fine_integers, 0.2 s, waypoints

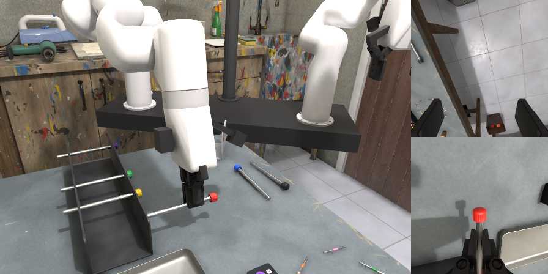R 695 45 73, 21 12 -97, 77 60 24, 7. L 449 406 247, 0 0 -100, -40 92 0, 89. Camera 1121 154 389, -88 -18 -43, -21 98 1
69544,4539,7302,13186,26820,3076,670,44903,40647,24669,6452,-30742,33,8900

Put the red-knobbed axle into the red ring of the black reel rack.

69940,4111,7303,13195,26812,3078,0,44904,40637,24667,6451,-30742,36,8900
